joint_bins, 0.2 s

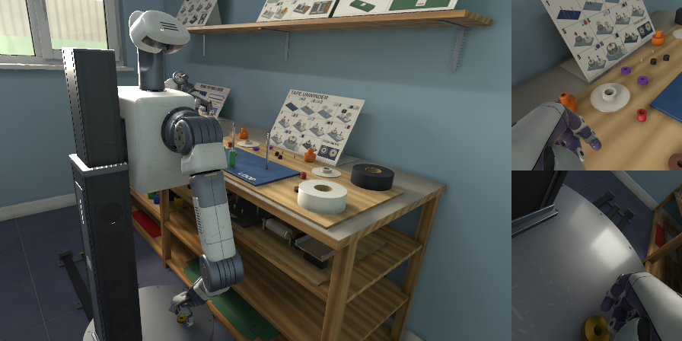R joints -2 25 -75 70 60 -17 -72, 100 -40 263, -1 1 -100, -10 100 1, 29, tips 16 17 107, 16 77 108, 6 44 75, -10 40 66, -21 40 59. L joints 28 68 4 97 103 -91 0, 469 402 918, -18 -40 -90, -91 42 -1, 19, tips 15 -23 124, 15 -70 125, 6 -44 74, -10 -40 66, -22 -39 60. Torso joints 512. Base. Camera -333 -915 1208, 62 71 -33, 77 -64 5

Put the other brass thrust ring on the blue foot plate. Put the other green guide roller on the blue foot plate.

129 127 127 126 131 129 126 76 128 128 128 128 128 128 128 128 128 128 128 128 128 128 128 128 128 128 128 128 128 128 51 128 128 128 128 128 128 128 128 128 128 128 128 128 128 128 128 128 128 128
